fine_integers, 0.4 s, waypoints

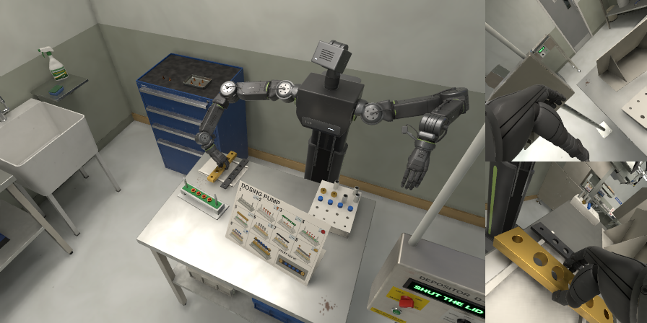R 383 -440 935, -1 0 -100, 4 100 0, 34, tips 13 15 105, 21 61 105, 5 62 105, -9 35 47, -18 35 43. L 392 410 1303, 0 0 -100, -100 0 0, 81, tips 13 10 103, 18 -89 104, 3 -90 105, -11 -90 102, -24 -88 86. Base. Camera 1322 306 2197, -58 -38 -72, -50 87 -5
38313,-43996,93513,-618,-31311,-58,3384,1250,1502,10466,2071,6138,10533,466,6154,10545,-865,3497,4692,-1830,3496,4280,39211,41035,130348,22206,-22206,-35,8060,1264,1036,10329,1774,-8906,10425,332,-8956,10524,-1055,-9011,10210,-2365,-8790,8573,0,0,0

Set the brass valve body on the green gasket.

38362,-43957,94378,-625,-31415,-1,1936,1656,5312,8972,1832,4200,9929,420,4264,9794,-883,3514,4677,-1797,3497,4269,39182,41092,130313,22208,-22214,-1,8060,1263,1036,10329,1774,-8906,10424,331,-8956,10524,-1056,-9011,10210,-2365,-8790,8573,-7,-3,0
